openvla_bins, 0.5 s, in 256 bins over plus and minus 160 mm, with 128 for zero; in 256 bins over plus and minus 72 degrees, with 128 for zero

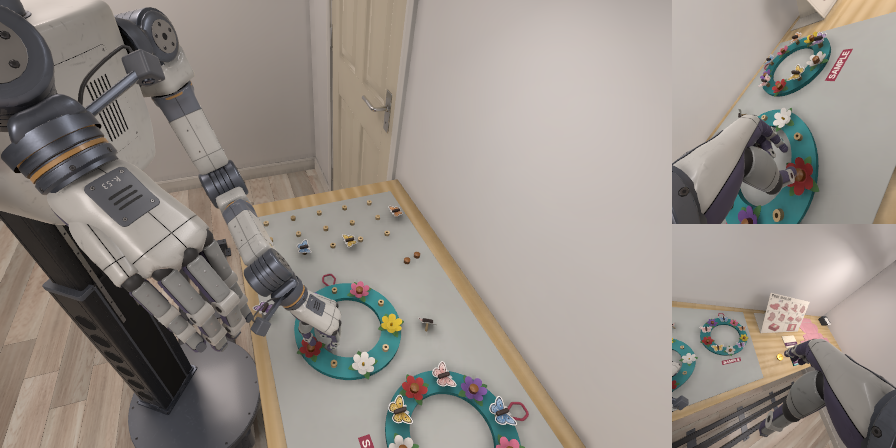R -139 64 362, 0 73 68, 87 34 -37, 96, tips 15 -12 123, 21 106 124, 4 106 125, -13 107 122, -28 104 102. L -32 262 819, -1 74 68, -98 -15 15, 13, tips 14 -27 124, 15 -67 126, 7 -44 74, -10 -40 66, -22 -39 60. Base. Camera 800, 0 -73 -68

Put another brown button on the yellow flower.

128 128 128 128 128 128 255 128 128 128 128 128 128 128 128 128 128 128 128 128 128 128 154 88 135 128 128 128 46 128 130 128 128 127 128 128 128 128 128 128 128 128 128 128 128 128 128
